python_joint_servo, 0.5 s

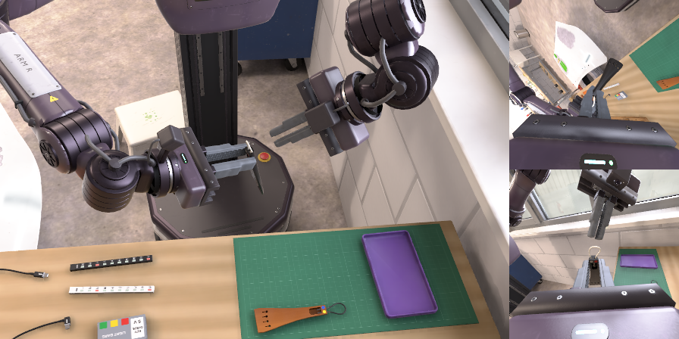R joints 101 47 -112 79 -6 70 -95, 565 -83 257, -20 94 -27, 98 16 -15, 17. L joints 116 3 -121 44 -71 83 79, 570 -25 295, -35 -62 -70, 76 24 -60, 6. Torso joints 662. Camera 1047 -225 836, -60 20 -77, 29 96 3
right.servo_j([1.768, 0.824, -1.963, 1.384, -0.099, 1.217, -1.660])
right.gripper.move(0.017)
left.servo_j([2.020, 0.060, -2.106, 0.760, -1.234, 1.452, 1.385])
left.gripper.move(0.006)
torso.move(0.662)

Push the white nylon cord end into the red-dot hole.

right.servo_j([1.804, 0.785, -2.001, 1.338, -0.304, 1.199, -1.413])
right.gripper.move(0.000)
left.servo_j([2.092, 0.212, -2.102, 0.936, -1.220, 1.428, 1.399])
left.gripper.move(0.040)
